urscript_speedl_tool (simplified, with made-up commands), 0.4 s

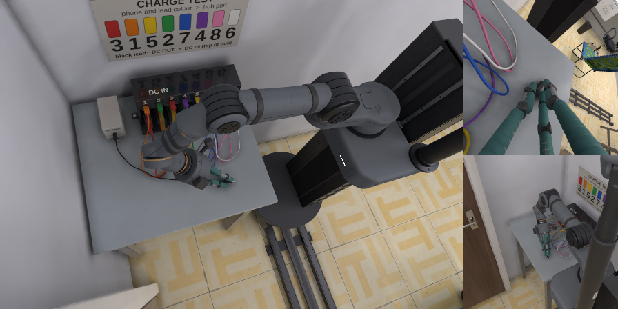R 142 939 304, 71 71 3, 71 -71 3, 19. Base. Camera 960, 16 91 39, 99 -17 0

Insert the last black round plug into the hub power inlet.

speedl(in_tool([0.000, -0.001, 0.001, 0.00, 0.00, 0.00]), a=5)
rq_move(254)
set_base([0.000, 0.000, 0.000])
